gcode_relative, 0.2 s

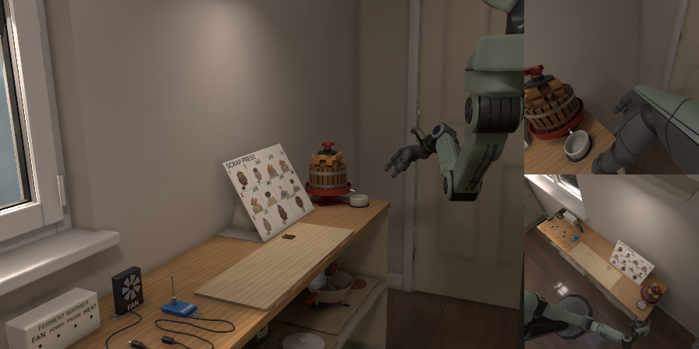R 691 -429 941, 43 50 -75, 75 -66 0, 68, tips 19 -4 149, 19 115 150, 8 52 89, -13 48 79. Camera -533 1279 1408, 75 -63 -22, -65 -76 -4

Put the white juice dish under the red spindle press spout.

G91 G1 X-3.9 Y-3.5 Z0.1 A0.0 B0.0 C0.0 S68.0
